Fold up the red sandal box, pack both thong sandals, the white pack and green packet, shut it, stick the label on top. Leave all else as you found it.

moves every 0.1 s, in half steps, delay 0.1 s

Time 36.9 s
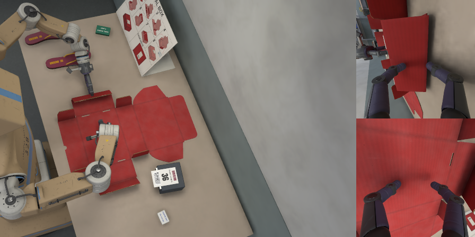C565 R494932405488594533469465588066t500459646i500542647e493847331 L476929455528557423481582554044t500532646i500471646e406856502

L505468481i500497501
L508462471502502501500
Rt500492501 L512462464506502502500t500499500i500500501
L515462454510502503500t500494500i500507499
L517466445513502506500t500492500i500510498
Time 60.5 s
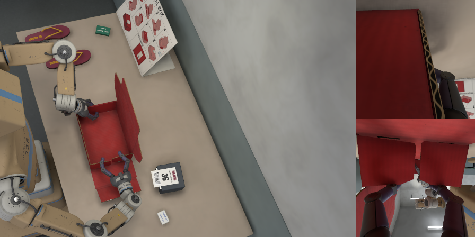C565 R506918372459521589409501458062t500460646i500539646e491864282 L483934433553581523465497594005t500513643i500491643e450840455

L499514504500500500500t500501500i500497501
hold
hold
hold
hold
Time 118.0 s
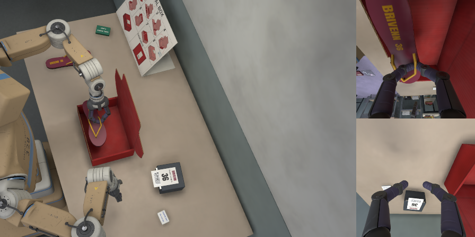C565 R514902333524597509467500594032t500475646i500524646e490815278 L491906408512594467594500533000t500507646i500492646e444835471

L506498484
hold
hold
hold
hold
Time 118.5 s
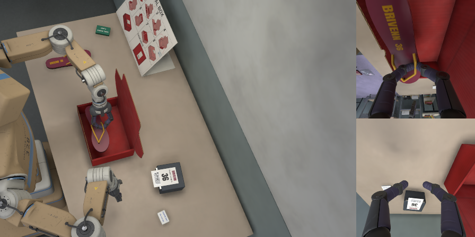C565 R514901333524597509466500594032t500475646i500524646e490815278 L494906404512593467594499533000t500507646i500492646e447835465

L497498502
L495498503
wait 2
L497496502
hold
L497512502
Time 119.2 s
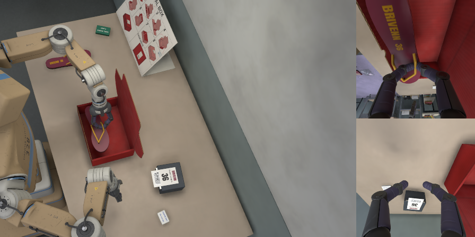C565 R514902333524597509467499594032t500475646i500524646e490815278 L493907404512593467594499533000t500507646i500492646e447835465

L497538502500502500500
L499558503500504500500
L499564503500506500500
L499562503
L497558502500504500500
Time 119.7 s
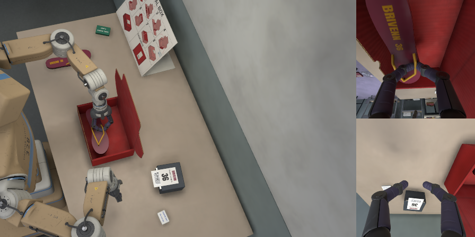C565 R514902333524597509467499594032t500475646i500524646e490815278 L494918404511594466595500531000t500507646i500492646e447842464

L497550502e502524489
L498542501
L498528501t500486492i500521489
L497512502t500499500i500501500
Lt500502500i500498500
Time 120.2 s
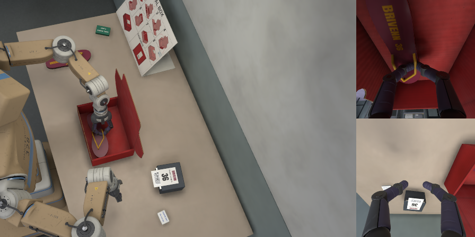C565 R514902333524597509467499594032t500475646i500524646e490815278 L494932405510594466596500529000t500507646i500492646e448849462

Lt500504500i500496500
Lt500509499i500492499
Lt500509500i500491500
Lt500506500i500495500
Lt500502500
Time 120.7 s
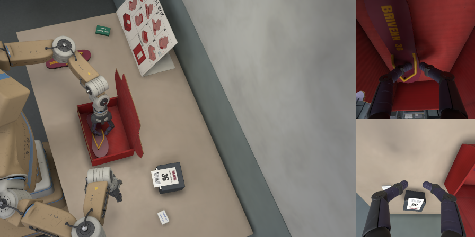C565 R514902333524597509467499594032t500475646i500524646e490815278 L494932405510594466596500529016t500517646i500484646e447849462

hold
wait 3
L497468502
L497436502
L494410509500498500500
L490400521500494500500t500501500i500499500
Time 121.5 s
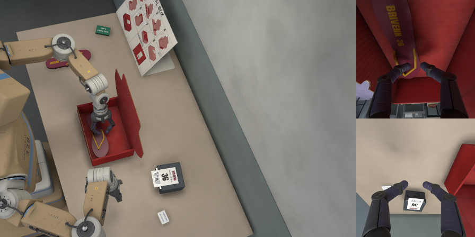C565 R514902333524597509467499594032t500475646i500524646e490815278 L494925405511594466596500529020t500519646i500482646e447845464

L478422550500480500500
L465450579498462501500
L458476601498450501500
L454490613500444500500
L452496617500442500500e423500583
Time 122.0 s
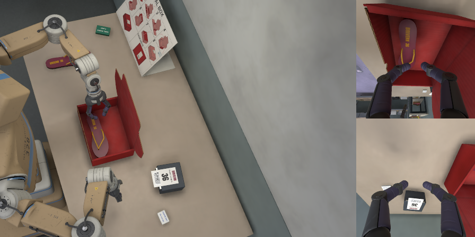C565 R514902333524597509467499594032t500475646i500524646e490815278 L488908421520593470585499553022t500520646i500481646e438837481

L452496617498440501500
L452496614499442503500
L451498612501442502500
Re502500503 L447500610500442500500e417486544
L443500603500444500500e415486538
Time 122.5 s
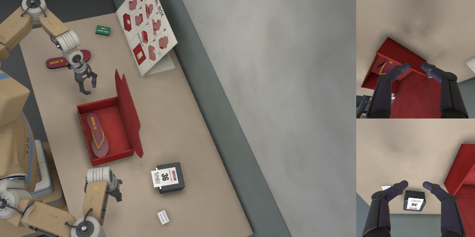C565 R514901333524597509467499594032t500475646i500524646e490815278 L475908453533593484544500590022t500520646i500481646e415838501

L436502596501446502500e417496530
L428506594501446502500
L425506586500448500500
L417508585500448500500
L415510579501452502500
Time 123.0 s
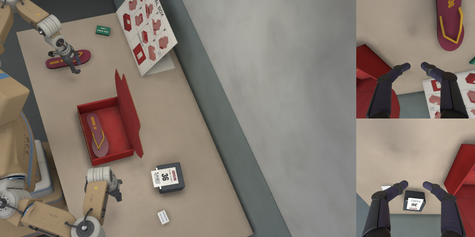C565 R514902334524597509467500594032t500475646i500524646e490815278 L457909481537593502493500600022t500520646i500481646e389837509

L421512573501456502500
L452506543501472502500
L483500514
hold
hold
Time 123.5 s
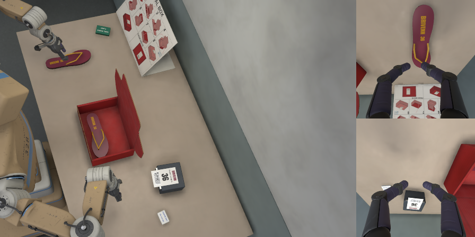C565 R514901334524597509467500594032t500475646i500524646e490815278 L442912496533593513462500593022t500520646i500481646e372839509

hold
hold
L500496496
hold
hold
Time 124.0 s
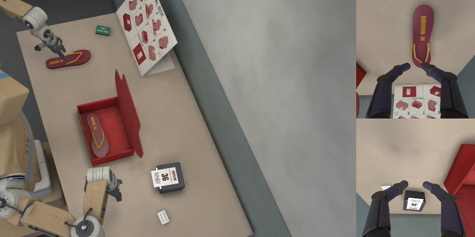C565 R514901334524597509467500594032t500475646i500524646e490815278 L442912496533593514463500593022t500520646i500481646e372839509

hold
L516530502
L531566508
L530576509
L519566507
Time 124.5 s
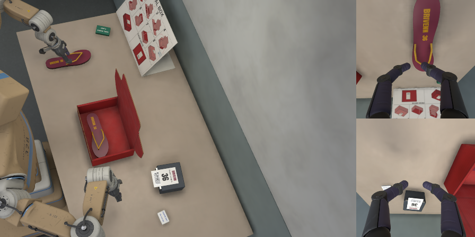C565 R514901334524597509467500594032t500475646i500524646e490815278 L446921497533594513463500593022t500520646i500481646e376841509

L508552502501502497500
L502538499
L499520498
hold
hold
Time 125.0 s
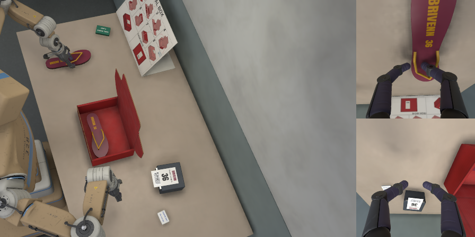C565 R514901334524597509467500594032t500475646i500524646e490815278 L448933498534593513463500593022t500520646i500481646e379845509

Lt500496500i500504500
hold
Lt500496500i500504500
Lt500496500i500504500
Lt500496500i500504500
Lt500496500i500504500
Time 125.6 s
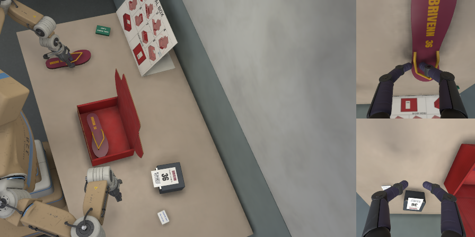C565 R514901334524597509467500594032t500475646i500524646e490815278 L448933498534593513464500593011t500514646i500486646e379845509

Lt500496500i500504500
Lt500496500i500504500
Lt500501500i500504500
Lt500499500i500501500
Lt500489495i500515493
Lt500478489i500528483
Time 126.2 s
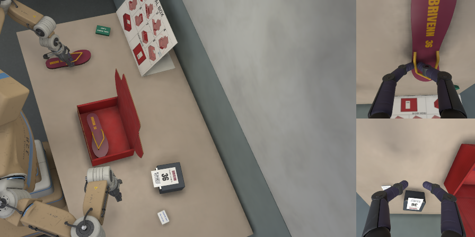C565 R514901334524597509467500594032t500475646i500524646e490815278 L448933498534593513464500593004t500511646i500490647e379845509

Lt500473483i500537473
Lt500478487i500532479
hold
hold
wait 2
L496462498
